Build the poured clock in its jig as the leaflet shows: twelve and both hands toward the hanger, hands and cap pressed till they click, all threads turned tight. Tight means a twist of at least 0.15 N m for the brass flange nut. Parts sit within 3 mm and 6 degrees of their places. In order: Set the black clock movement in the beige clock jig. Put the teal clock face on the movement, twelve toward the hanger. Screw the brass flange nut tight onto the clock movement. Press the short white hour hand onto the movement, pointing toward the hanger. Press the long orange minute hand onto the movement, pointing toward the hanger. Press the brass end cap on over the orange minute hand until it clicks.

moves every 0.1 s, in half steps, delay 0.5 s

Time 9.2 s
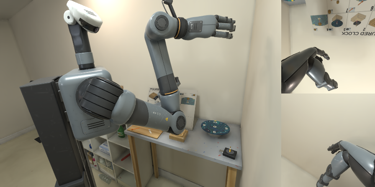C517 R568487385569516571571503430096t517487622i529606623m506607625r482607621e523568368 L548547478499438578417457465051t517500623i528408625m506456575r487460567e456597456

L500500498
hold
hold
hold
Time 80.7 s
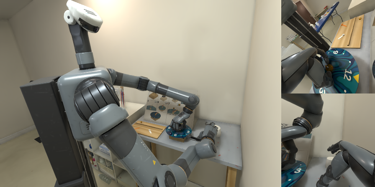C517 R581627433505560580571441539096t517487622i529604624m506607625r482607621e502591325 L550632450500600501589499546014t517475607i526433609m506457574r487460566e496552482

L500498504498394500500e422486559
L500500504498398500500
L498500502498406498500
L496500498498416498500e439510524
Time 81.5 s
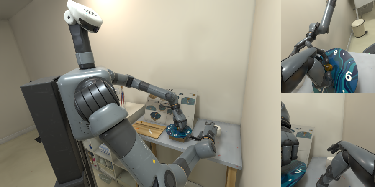C517 R580627433505560580571441539096t517487622i529604624m506607625r482607621e502591325 L550633452499600502454498589014t517475607i526433609m506457574r487460566e467549508

L500500502500400498500
L500500502500390498500
L498500502502388498500
L498500500502388500500e523572413
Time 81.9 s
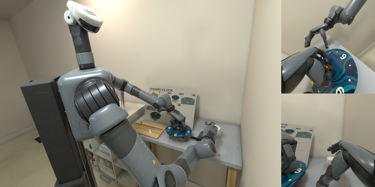C517 R580627433505560580571441539096t517487622i529604624m506607625r482607621e502591325 L549632452499600500412499547014t517475607i526433609m506457574r487460566e454562507

L498500500502388500500
L498500500502390500500t500495500i499505500
L498500496502390502500e557536396
L498500496502410502500t500497500
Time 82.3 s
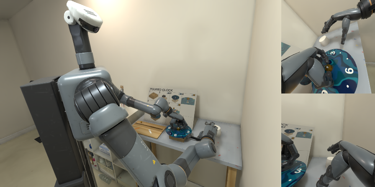C517 R580627433505560580571441539096t517487622i529604624m506607625r482607621e502591325 L549632452499600499404499472014t517475607i526433609m506457574r487460566e449582493

L498500496502454502500t501501500i500500499
L498500498502486502500t501498498i500503498m500500498r500500499
L498498502502498500500t501494497i499506497m500500497r500500497
L500500502502520500500t501493497i499507497m500500497
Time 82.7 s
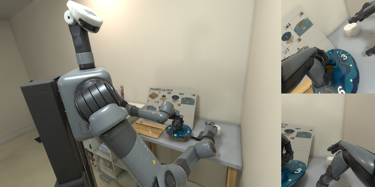C517 R580627433506560580571441539096t517487622i529604624m506607625r482607621e502591325 L549632452500600499455499411009t517472608i525436609m506457574r487460566e458592472

L502502502500564500500t501492498i500508497m500500497r500500497
L502502500500598498500m500500497r500500497e449472594
L502502502500610498500m500500497r500500497
L502502502500610500500m500500497r500500497
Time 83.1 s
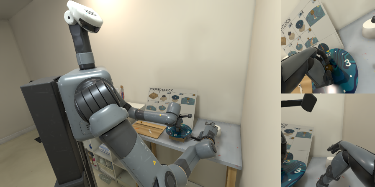C517 R580627433505560580571441539096t517487622i529604624m506607625r482607621e502591325 L549632451500600500475500403007t517471606i525438608m506457573r487460565e461593466

L502502500500610500500m500500497r500500497e467436595
L502504498500610500500
L502504496500612500500m500500497r500499498
L500504496498606500500
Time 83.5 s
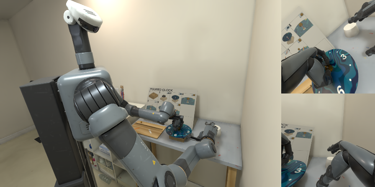C517 R580627433506560580571441539096t517487622i529604624m506607625r482607621e502591325 L549632452500600500424500435006t517470607i525438608m506456569r487460561e453588483

L500504496498596500500
L500504496498588500500m500499499r500499499
L500504498498582500500
L500504498500578500500
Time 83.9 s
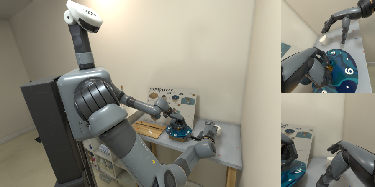C517 R580627433506560580571441539096t517487622i529604624m506607625r482607621e502591325 L549632452499600501401499512006t516470607i525438608m506456566r487459558e450573501

L500504498500580500500
L498504498500588502500
L498504498500596502500
L498504496500604500500
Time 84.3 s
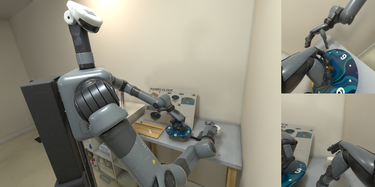C517 R580627433506560580571441539096t517487622i529604624m506607625r482607621e502591325 L550632452500600501430500571007t516470607i525438608m506456564r487458557e460555509

L498504496500608500500
L498504496500610502500
L498504496500610502500e581496423
L498504496502612500500
